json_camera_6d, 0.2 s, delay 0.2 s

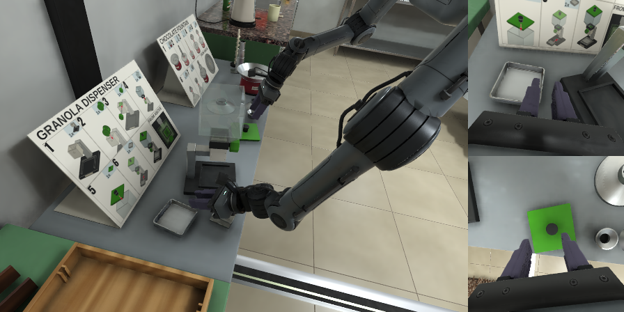R 83 -176 1041, -45 68 58, -7 -67 74, 52. L -106 124 758, -85 7 51, 39 -58 72, 24. Base. Camera 667, 11 -74 -66
{"right": {"position": [0.083, -0.176, 1.041], "rotation": [-0.892, -0.292, -0.346, -0.066, -0.673, 0.737], "gripper": 0.052}, "left": {"position": [-0.106, 0.124, 0.758], "rotation": [-0.347, -0.811, -0.471, 0.386, -0.581, 0.717], "gripper": 0.024}, "base": [0.000, 0.000, 0.000]}

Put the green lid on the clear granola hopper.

{"right": {"position": [0.070, -0.157, 1.077], "rotation": [-0.895, -0.288, -0.340, -0.066, -0.670, 0.740], "gripper": 0.052}, "left": {"position": [-0.107, 0.124, 0.758], "rotation": [-0.347, -0.811, -0.471, 0.386, -0.581, 0.717], "gripper": 0.024}, "base": [0.000, 0.000, 0.000]}
